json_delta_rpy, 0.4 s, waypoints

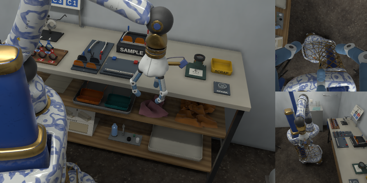R -106 -424 253, 1 -1 -100, -81 59 -2, 69, tips 0 -49 147, 34 19 147, -34 19 147. Base. Camera -744 -221 798, 75 -19 -63, -18 -98 7

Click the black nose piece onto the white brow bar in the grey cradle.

{"arm": {"position": {"x": 68.9, "y": -2.9, "z": -3.2}, "rotation": {"roll": -0.7, "pitch": -0.9, "yaw": 18.1}, "grip": 0.32, "thumb": {"thumb_x": 0.0, "thumb_y": 18.7, "thumb_z": 0.0}, "index": {"index_x": -7.4, "index_y": -4.8, "index_z": 0.0}, "middle": {"middle_x": 7.4, "middle_y": -4.8, "middle_z": 0.0}}}
